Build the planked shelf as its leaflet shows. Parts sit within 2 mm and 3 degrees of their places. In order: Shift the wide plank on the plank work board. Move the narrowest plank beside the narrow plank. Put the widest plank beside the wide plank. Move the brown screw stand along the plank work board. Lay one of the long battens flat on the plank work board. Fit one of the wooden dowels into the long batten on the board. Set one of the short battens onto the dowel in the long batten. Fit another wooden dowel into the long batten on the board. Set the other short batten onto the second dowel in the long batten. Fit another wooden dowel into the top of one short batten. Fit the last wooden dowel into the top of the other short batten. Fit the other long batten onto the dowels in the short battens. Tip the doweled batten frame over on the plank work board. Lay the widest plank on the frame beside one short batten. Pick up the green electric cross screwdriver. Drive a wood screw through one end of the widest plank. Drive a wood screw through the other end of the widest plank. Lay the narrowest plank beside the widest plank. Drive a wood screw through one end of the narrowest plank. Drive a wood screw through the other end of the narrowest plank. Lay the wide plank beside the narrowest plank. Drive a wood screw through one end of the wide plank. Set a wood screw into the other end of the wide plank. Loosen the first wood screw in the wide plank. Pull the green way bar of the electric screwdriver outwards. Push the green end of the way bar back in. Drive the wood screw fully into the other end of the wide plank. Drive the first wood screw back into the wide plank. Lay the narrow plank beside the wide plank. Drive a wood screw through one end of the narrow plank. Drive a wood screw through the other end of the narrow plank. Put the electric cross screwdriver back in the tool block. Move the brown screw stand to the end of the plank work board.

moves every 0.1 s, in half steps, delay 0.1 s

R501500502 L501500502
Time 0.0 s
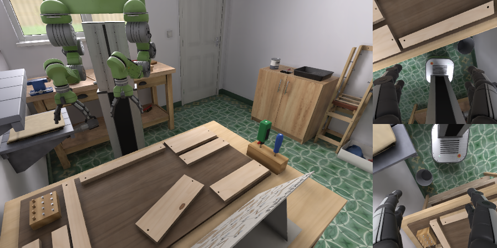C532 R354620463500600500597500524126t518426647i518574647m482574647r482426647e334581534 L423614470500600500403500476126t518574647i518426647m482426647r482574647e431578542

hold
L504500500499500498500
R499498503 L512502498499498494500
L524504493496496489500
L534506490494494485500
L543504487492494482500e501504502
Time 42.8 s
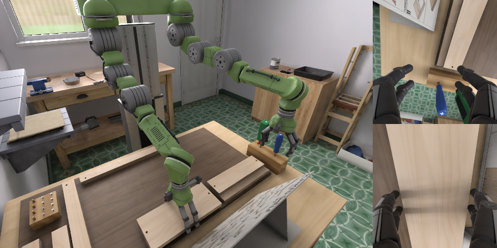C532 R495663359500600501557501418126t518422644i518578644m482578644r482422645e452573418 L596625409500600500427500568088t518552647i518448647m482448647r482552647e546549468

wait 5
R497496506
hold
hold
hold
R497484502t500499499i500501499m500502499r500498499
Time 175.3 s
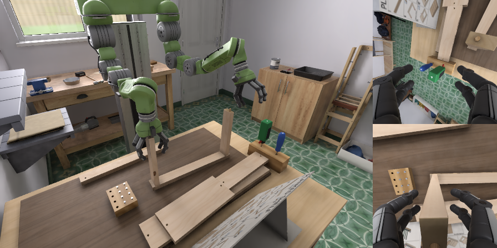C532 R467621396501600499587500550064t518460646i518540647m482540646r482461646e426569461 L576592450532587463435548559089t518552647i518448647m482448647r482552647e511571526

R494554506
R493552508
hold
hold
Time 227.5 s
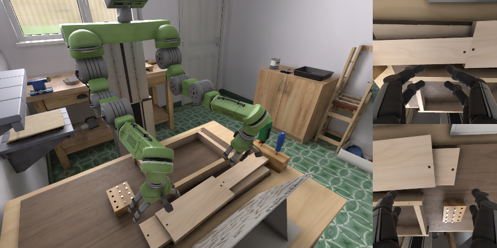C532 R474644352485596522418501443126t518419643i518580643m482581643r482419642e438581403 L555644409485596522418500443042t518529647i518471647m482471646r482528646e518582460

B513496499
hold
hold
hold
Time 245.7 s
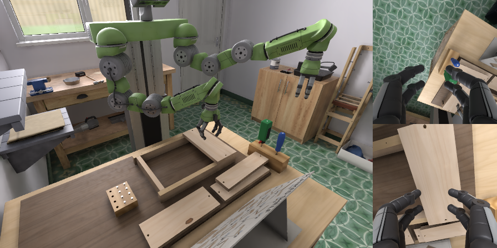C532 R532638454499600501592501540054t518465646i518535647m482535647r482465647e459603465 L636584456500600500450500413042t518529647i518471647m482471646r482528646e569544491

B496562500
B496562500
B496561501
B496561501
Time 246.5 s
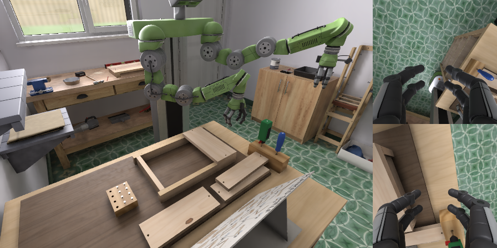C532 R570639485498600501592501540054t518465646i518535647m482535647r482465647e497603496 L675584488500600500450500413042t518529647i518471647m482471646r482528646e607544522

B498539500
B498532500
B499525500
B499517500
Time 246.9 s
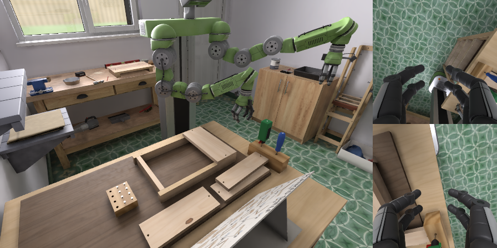C532 R582638495498600501592501540054t518465646i518535647m482535647r482465647e510603506 L687584498500600500450500413042t518529647i518471647m482471646r482528646e620544532

B499510500
hold
hold
hold
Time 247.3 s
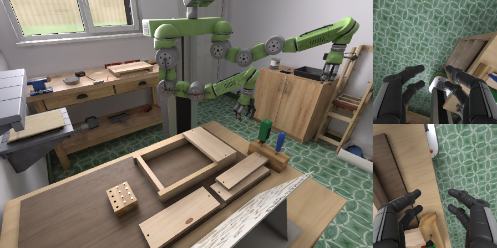C532 R585638497499600501592501540054t518465646i518535647m482535647r482465647e514603509 L689584500500600500450500413042t518529647i518471647m482471646r482528646e624544535

hold
hold
hold
hold
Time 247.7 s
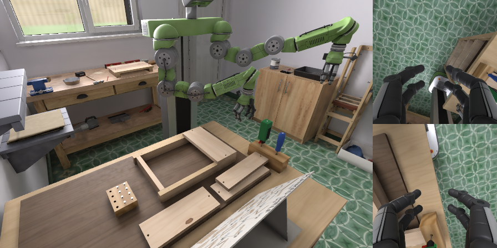C532 R585638497499600501592501540054t518465646i518535647m482535647r482465647e514603509 L689584500500600500450500413042t518529647i518471647m482471646r482528646e624544536

hold
hold
R507490484501506495500
R522478469504510486500e512496481
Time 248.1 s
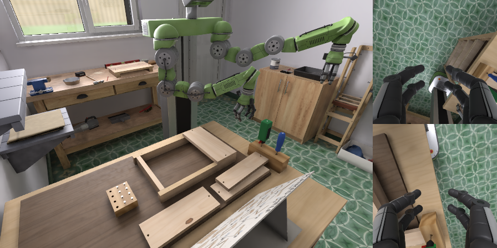C532 R585638497499600501592501540054t518465646i518535647m482535647r482465647e514603509 L689584500500600500450500413042t518529647i518471647m482471646r482528646e624544536

R541458458508516474500e510490473
R551442452512520465500e508484470
R554422449514520464500e516476463
R547412445511516471500e525466463
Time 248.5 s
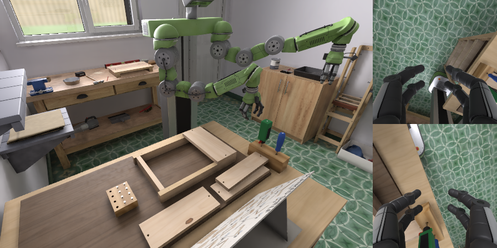C532 R595629488517598507594481528054t518465646i518535647m482535647r482465647e516601505 L689584500500600500450500413042t518529647i518471647m482471646r482528646e624544536

R543404446509514479500
R540404445507512484500
R537404444506512487500
R534404442506512490500
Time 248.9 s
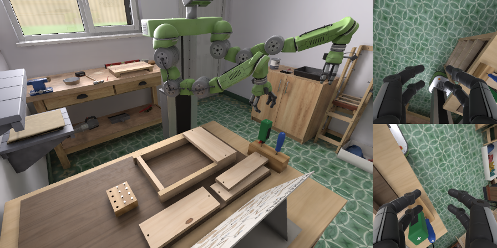C532 R604610477531594511593467518054t518465646i518535647m482535647r482465647e522591497 L689584500500600500450500413042t518529647i518471647m482471646r482528646e624544536

R530402439506512494500
R528404436503512498500
R524410429503516505500
R516424427500518512500 L495498503
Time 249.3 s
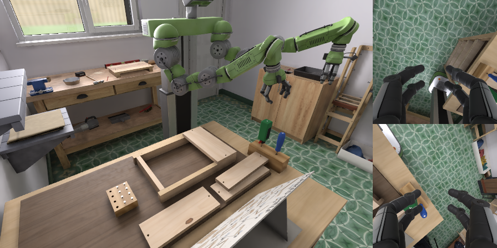C532 R612591464535593512593464508054t518465646i518535647m482535647r482465647e529574489 L689584500500600500450500413042t518529647i518471647m482471646r482528646e624544536

R490478439497522523500
R466542457493524532500
R452588481491520533500e506530506
R452600497491514528500
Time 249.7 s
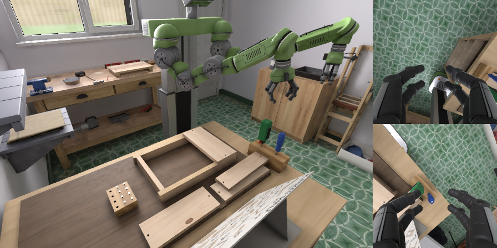C532 R609591452519598506598482494054t518465646i518535647m482535647r482465647e535560483 L689584500500600500450500413042t518529647i518471647m482471646r482528646e624544536

R456596504494510522500
R463582503494510517500
R474560494496506514500
R483536487498504508500
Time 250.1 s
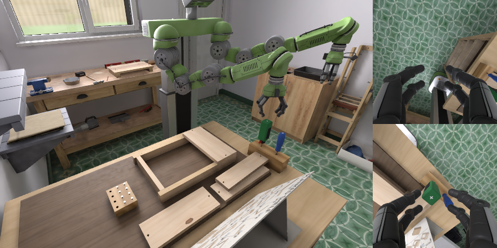C532 R601610452504600501599496487054t518465646i518535647m482535647r482465647e533570486 L689584500500600500450500413042t518529647i518471647m482471646r482528646e624544536

R490514487498502504500
Re508510493
hold
hold
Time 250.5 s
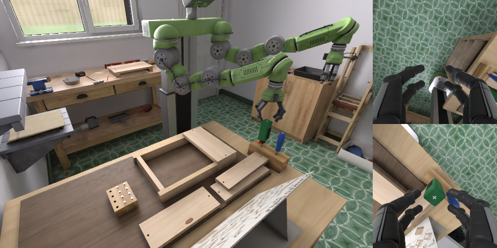C532 R600613450501600500599499486054t518465646i518535647m482535647r482465647e533573485 L689584500500600500450500413042t518529647i518471647m482471646r482528646e624544536

hold
hold
R497520499502500499500
R496544498
R496568498
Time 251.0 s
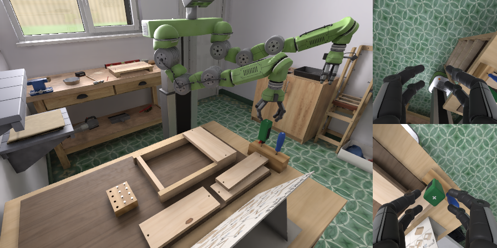C532 R600614450502600500599498486054t518465646i518535647m482535647r482465647e533574485 L689584500500600500450500413042t518529647i518471647m482471646r482528646e624544536

R496580500
R496584500
R497580502
R497566502
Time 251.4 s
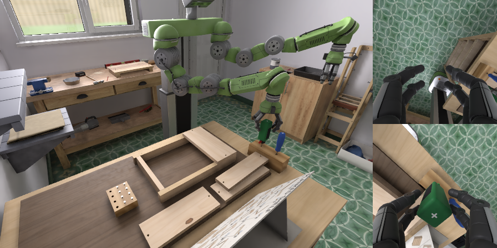C532 R600630450501600501599499486054t518465646i518535647m482535647r482465647e532585486 L689584500500600500450500413042t518529647i518471647m482471646r482528646e624544536

R497550502
R496524500
hold
hold
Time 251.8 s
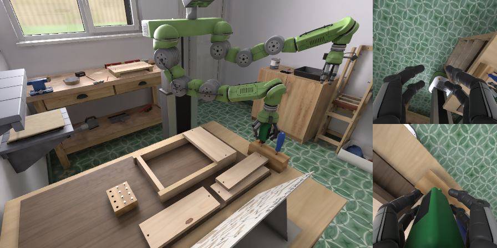C532 R600640450501600500599499486054t518465646i518535647m482535647r482465647e531591486 L689584500500600500450500413042t518529647i518471647m482471646r482528646e624544536

R497500502
Rt500502500i500497500m500497500r500503500
Rt500504500i500495500m500495500r500505500
Rt500504500i500495500m500495500r500505500e509508495
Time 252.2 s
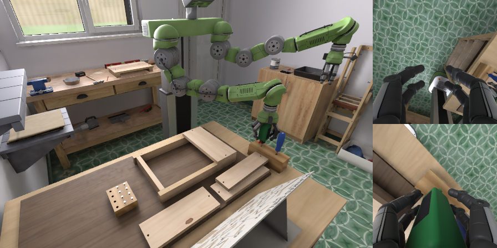C532 R600641450502600500599498486051t518466646i518534647m482533647r482466647e531591486 L689584500500600500450500413042t518529647i518471647m482471646r482528646e624544536

Rt500504500i500495500m500495500r500505500
Rt500504500i500495500m500495500r500505500
Rt500504500i500495500m500495500r500505500
Rt500504500i500495500m500495500r500505500
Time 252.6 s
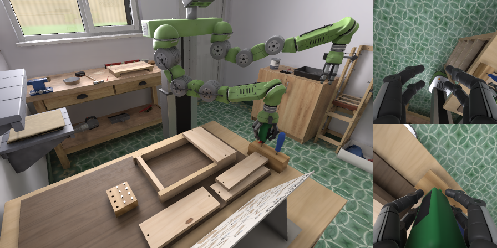C532 R600641450502600500599498486040t518472646i518527647m482527647r482473647e531592486 L689584500500600500450500413042t518529647i518471647m482471646r482528646e624544536

Rt500504500i500495500m500495500r500505500
Rt500504500i500495500m500495500r500505500
Rt500504500i500495500m500495500r500505500
Rt500504500i500495500m500495500r500505500
